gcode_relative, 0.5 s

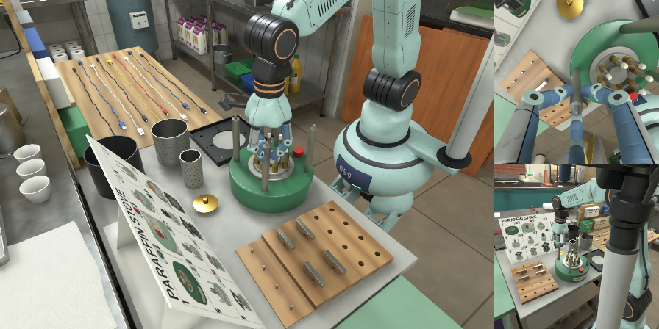R 437 31 188, 0 1 -100, -96 -26 0, 14, tips 0 -15 146, 13 7 146, -14 7 147. Base. Camera 789 478 627, -43 -64 -64, -83 56 0

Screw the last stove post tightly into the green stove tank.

G91 G1 X0.2 Y0.4 Z0.1 A0.0 B0.0 C56.2 S22.5
M100 (thumb) 0.0 -4.4 0.8
M100 (index) 4.4 2.6 0.6
M100 (middle) -5.7 3.9 0.7
